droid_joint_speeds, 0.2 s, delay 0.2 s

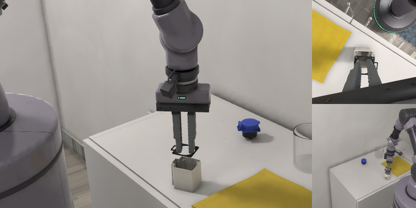R joints 63 44 113 -6 27 -71, 224 -374 840, 1 1 -100, 0 100 1, 16. Torso joints 152. Camera -763 -518 1420, 89 18 -43, 17 -98 -7

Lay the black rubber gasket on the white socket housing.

[0.01, 0.00, 0.00, 0.01, 0.00, -0.01, 0.83, 0.000]
